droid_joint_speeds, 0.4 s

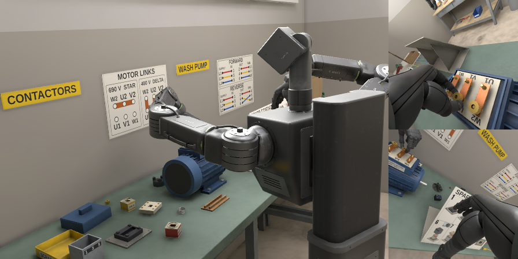R joints 170 74 -134 135 -84 81 -124, 382 -267 302, 0 0 -100, 100 0 0, 81, tips 13 -10 103, 18 89 104, 3 90 105, -11 90 102, -24 88 86. L joints 98 16 -90 53 128 -78 -64, 594 19 201, 0 -1 -100, 16 99 -1, 6, tips 13 -26 104, 13 -51 106, 5 -38 53, -8 -36 47, -19 -35 43. Torso joints 643. Base. Camera -687 822 599, 82 -52 -23, -55 -84 -7

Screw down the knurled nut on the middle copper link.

[0.00, 0.00, 0.00, -0.01, 0.00, 0.00, -0.01, 0.00, 0.000, 0.000, 0.000, 0.000, 0.000, 0.000, 0.000, 0.000, 0.000, 0.000, 0.000, 0.000, 0.000, 0.000, 0.000, 0.41, 0.40, -0.59, 1.05, -0.53, 1.15, 2.08, 0.87, -0.002, 0.023, 0.004, -0.002, -0.027, 0.007, 0.000, 0.000, 0.000, 0.000, 0.002, 0.000, 0.000, 0.000, 0.000, -0.001, 0.000, 0.000, 0.000]
